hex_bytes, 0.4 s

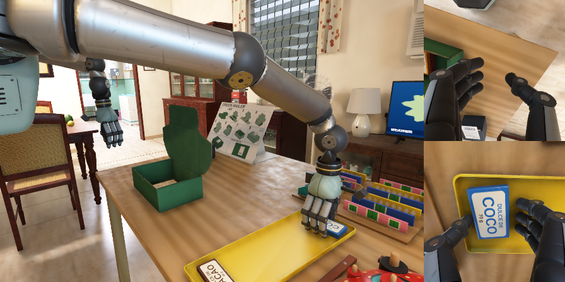R 290 390 588, 0 100 0, -77 0 -63, 65, tips 0 -42 145, 23 40 146, 0 40 146, -23 41 146. L -424 242 973, 7 100 -5, -74 9 66, 34, tips 0 26 145, 23 -25 147, 0 -25 147, -23 -25 147. Base. Camera 411, -1 25 97, 100 4 0

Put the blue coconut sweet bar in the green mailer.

8037F98068008008008B080084E8008007C18088007C28078007C5805800800800800800800BC6800800800800800800800800800800800800800800800
